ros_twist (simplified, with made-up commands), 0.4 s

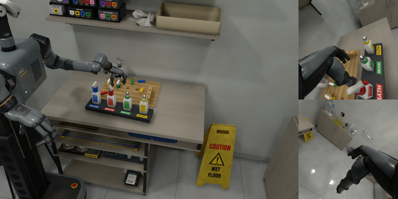R 392 -409 1389, 0 0 -100, 100 0 0, 96, tips 17 -13 122, 29 106 123, 6 107 125, -18 107 121. L 448 431 1062, 0 1 -100, -83 -56 -1, 62, tips 17 -8 123, 27 -86 125, 6 -86 124, -13 -40 66. Base. Camera 859 -987 2051, -11 79 -61, 99 16 4

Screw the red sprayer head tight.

right_twist: {linear: {x: 0.000, y: 0.000, z: 0.000}, angular: {x: 0.00, y: 0.00, z: 0.00}}
right_gripper: {position: 0.096}
right_thumb: {thumb_x: 0.000, thumb_y: 0.000, thumb_z: 0.000}
right_index: {index_x: 0.000, index_y: 0.000, index_z: 0.000}
right_middle: {middle_x: 0.000, middle_y: 0.000, middle_z: 0.000}
right_ring: {ring_x: 0.000, ring_y: 0.000, ring_z: 0.000}
left_twist: {linear: {x: -0.105, y: -0.020, z: -0.007}, angular: {x: 0.00, y: 0.00, z: -0.42}}
left_gripper: {position: 0.062}
left_thumb: {thumb_x: 0.000, thumb_y: 0.000, thumb_z: 0.000}
left_index: {index_x: 0.000, index_y: 0.000, index_z: 0.000}
left_middle: {middle_x: 0.000, middle_y: 0.000, middle_z: 0.000}
left_ring: {ring_x: 0.000, ring_y: 0.000, ring_z: 0.000}
cmd_vel: {linear: {x: 0.000, y: 0.000}, angular: {z: 0.000}}
